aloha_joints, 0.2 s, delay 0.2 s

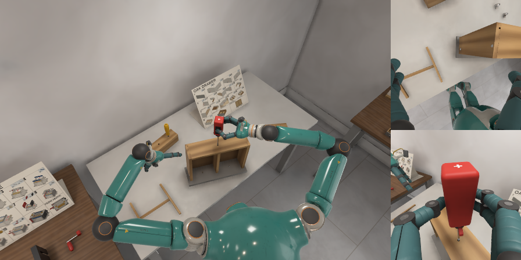R joints 114 69 -71 117 -104 24 -57, 505 47 453, 47 84 -27, 88 -47 6, 34, tips 0 -22 142, 12 30 148, -12 30 148. L joints 103 110 -65 116 -61 78 -48, 419 336 338, 29 -28 -91, 10 -94 32, 126, tips 0 92 134, 12 -90 136, -12 -90 136. Torso joints 448. Base. Camera -203 241 1403, 60 -6 -80, -13 -99 -2
[1.790, 1.921, -1.126, 2.025, -1.064, 1.354, -0.836, 1.00, 0.000, 0.092, 0.134, 0.012, -0.090, 0.136, -0.012, -0.090, 0.136, 1.986, 1.198, -1.232, 2.046, -1.819, 0.426, -0.988, 0.27, 0.000, -0.022, 0.142, 0.012, 0.030, 0.148, -0.012, 0.030, 0.148, 0.448, 0.000, 0.000, 0.000]

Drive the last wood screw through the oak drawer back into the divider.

[1.793, 1.918, -1.123, 2.020, -1.064, 1.358, -0.836, 1.00, 0.000, 0.091, 0.135, 0.012, -0.090, 0.136, -0.012, -0.090, 0.136, 1.967, 1.189, -1.243, 2.050, -1.843, 0.439, -0.961, 0.16, 0.000, 0.016, 0.122, 0.012, -0.011, 0.130, -0.012, -0.011, 0.130, 0.447, 0.000, 0.000, 0.000]
